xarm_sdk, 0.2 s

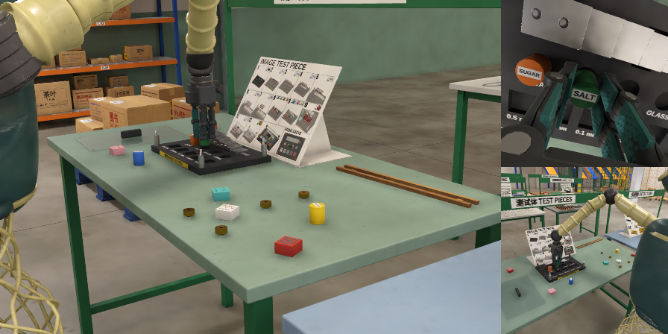R 763 148 68, 0 0 -100, -15 -99 0, 29. Base. Camera -268 -1333 466, 61 75 -27, 77 -64 -3
arm.set_servo_cartesian([763.3, 147.7, 68.3, 179.7, -0.2, -8.6])
arm.set_gripper_position(220)
base.move(0.0, 0.0, 0.0)

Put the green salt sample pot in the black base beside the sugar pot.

arm.set_servo_cartesian([762.8, 146.8, 64.0, 180.0, 0.2, -8.6])
arm.set_gripper_position(149)
base.move(0.2, 0.0, 0.0)
